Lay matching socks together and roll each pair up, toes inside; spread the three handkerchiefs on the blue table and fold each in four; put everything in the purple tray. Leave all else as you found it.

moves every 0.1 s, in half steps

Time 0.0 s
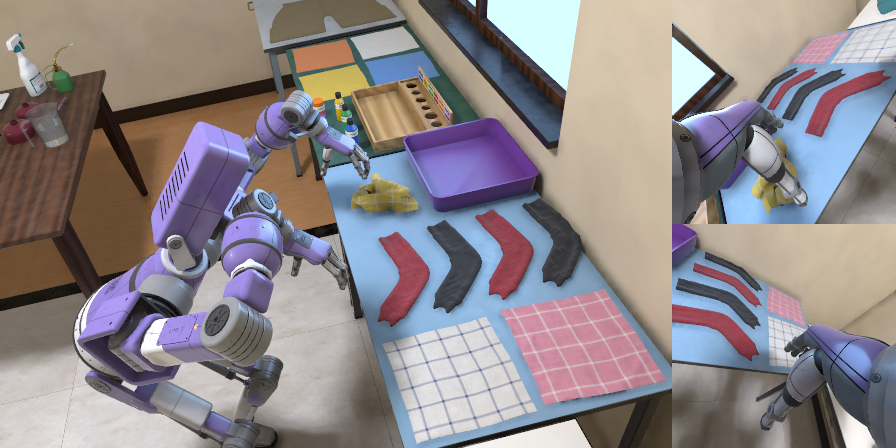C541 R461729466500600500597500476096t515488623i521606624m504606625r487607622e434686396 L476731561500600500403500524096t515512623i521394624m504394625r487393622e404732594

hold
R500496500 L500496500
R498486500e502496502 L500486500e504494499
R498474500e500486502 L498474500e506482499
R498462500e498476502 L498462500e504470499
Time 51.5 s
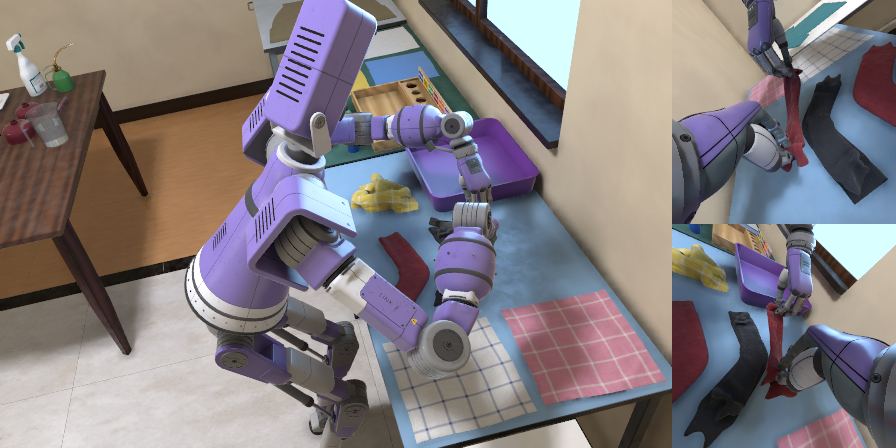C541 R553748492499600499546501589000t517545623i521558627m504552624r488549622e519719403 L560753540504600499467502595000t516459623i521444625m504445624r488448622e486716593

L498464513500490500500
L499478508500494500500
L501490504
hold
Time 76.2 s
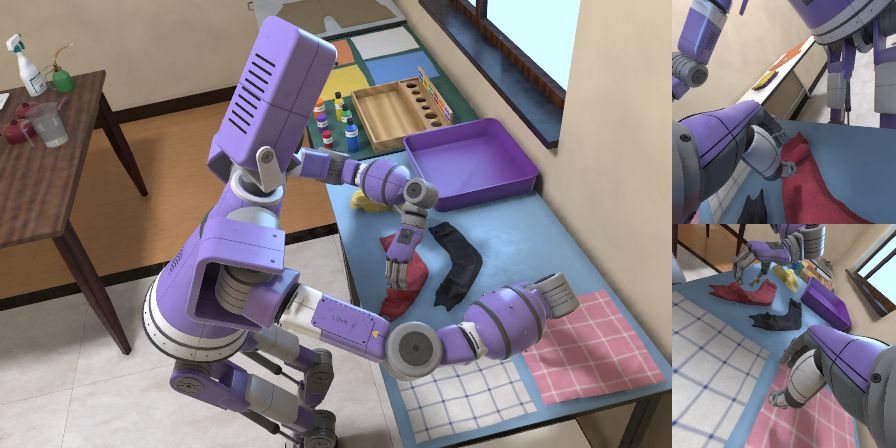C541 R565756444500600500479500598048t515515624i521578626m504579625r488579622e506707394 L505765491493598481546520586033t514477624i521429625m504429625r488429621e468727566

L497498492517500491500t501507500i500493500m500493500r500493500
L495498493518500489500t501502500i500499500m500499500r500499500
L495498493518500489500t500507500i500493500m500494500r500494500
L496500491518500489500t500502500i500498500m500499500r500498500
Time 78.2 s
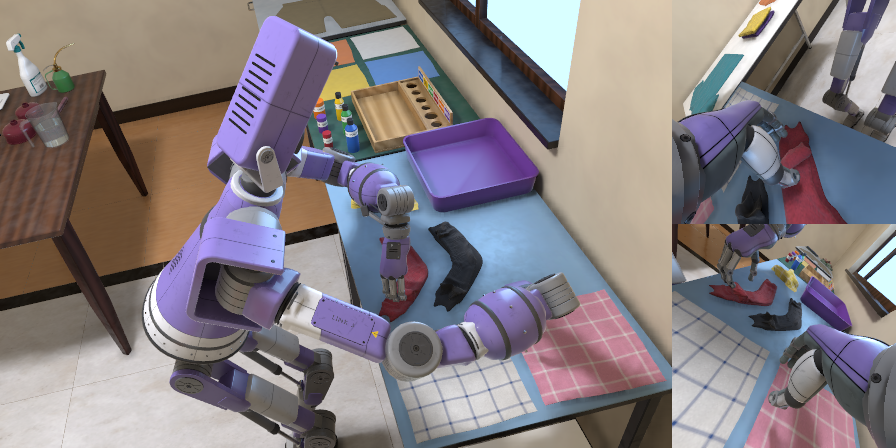C541 R565756444500600500480500598048t515515624i521578626m504579625r488579622e506707394 L503765487511598514522484596056t515488624i521417626m504417625r487416621e470727564

L499500496497468496500t500493500i500505500m500503500
L499500494497466494500t500498500i500501500m500501500r500501500
L497500494497466494500t500501500i500501500m500501500r500502500
L497500496495466495500t500503500
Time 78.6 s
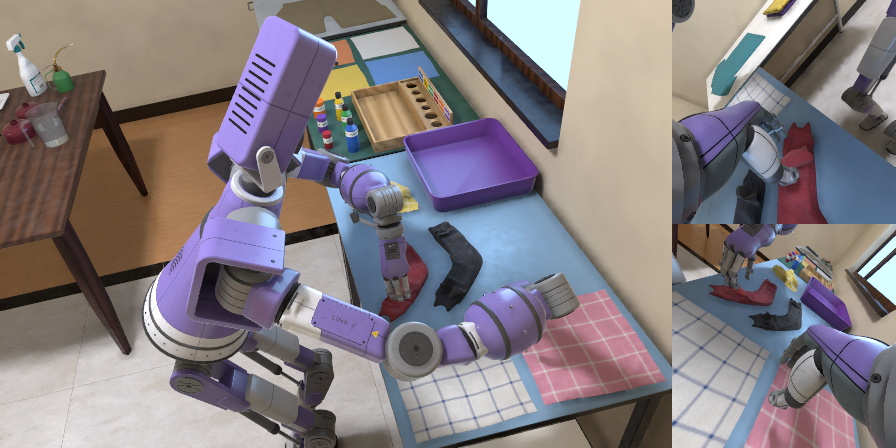C541 R565756444500600500480500598048t515515624i521578626m504579625r488579622e506707394 L503765486511598514497486599052t515486624i521419626m504418625r488418621e465729565

L497502496495468497500t500501500i500501500m500502500
L497502494497468496500r500501500
L497500492497468494500t500499500i500502500m500502500r500501500
L497500492497468494500t500495500i500502500
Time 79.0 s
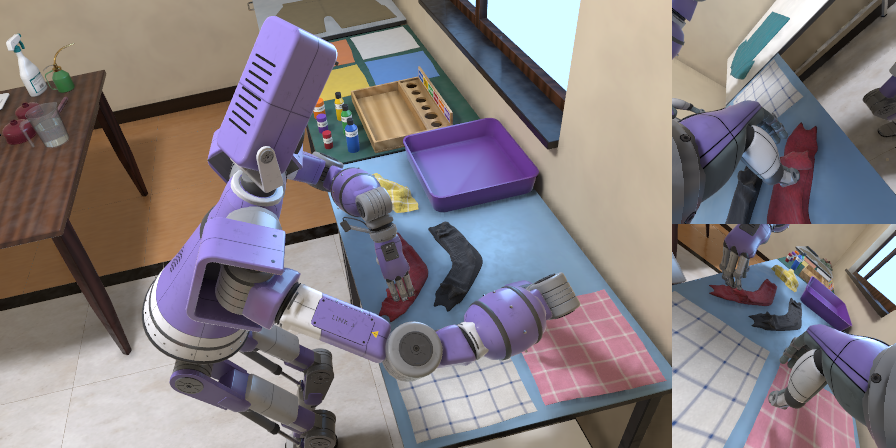C541 R565756444500600500480500598048t515515624i521578626m504579625r488579622e506707394 L502765485511598514474489596051t515486624i521420626m504420625r488419621e461731565

L497502492497468494500t500498500m500501500r500502500
L496502491497466494500t500496500i500502500m500502500
L496502491497466494500t500501500i500501500m500501500r500502500
L496500491497468496500t500501500m500501500
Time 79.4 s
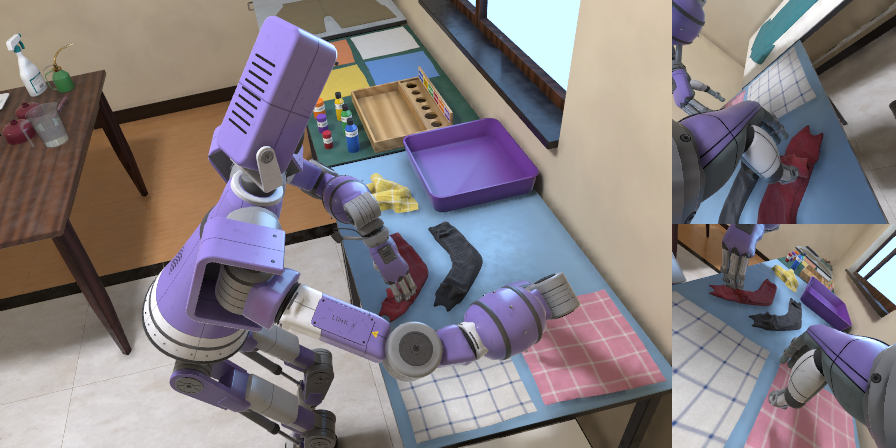C541 R565756444500600500480500598048t515515624i521578626m504579625r488579622e506707394 L502765483511598515452492587046t515483624i521422626m504422625r488421621e456735563

L496502491495468497500t500501500i500501500r500502500
L496502491495468495500t500499500m500501500
L496502489497468494500t500498500i500502500m500502500r500502500
L494502489497466494500t500496500i500503500
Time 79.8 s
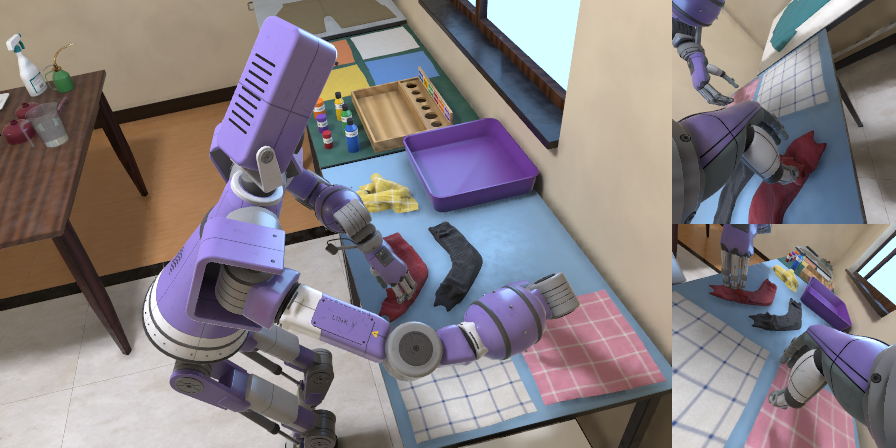C541 R565756444500600500480500598048t515515624i521578626m504579625r488579622e506707394 L501766481510598514433497574045t515483624i521423626m504423625r488423622e452741558

L494502487497466496500t500498500i500502500m500502500r500502500
L494502489497468496500t500496500i500503500r500501500
L496502487497468494500t500499500i500501500m500502500r500502500
L494504487499470494500t500496500i500503500
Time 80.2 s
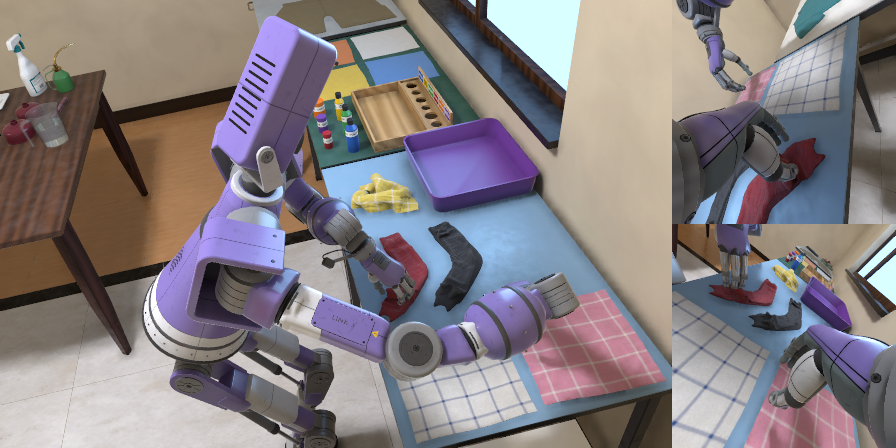C541 R565756444500600500479500598048t515515624i521578626m504579625r488579622e506707394 L500766479510598514417501556039t515480625i521426626m504425625r488425622e448747550

L491510485501474494500t500499500i500501500m500502500r500502500
L491530483507484493500t500496500i500503500
L489546484511494494500t500501500i500500499e485510482
L492542489i500499500e491504495
